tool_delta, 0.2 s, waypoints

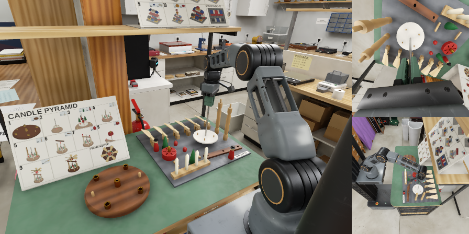R 166 386 882, 0 100 0, -49 0 -87, 8. Base. Camera 622, 1 47 88, 100 -2 0

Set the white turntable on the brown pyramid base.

R501500487500500500492 B500500500
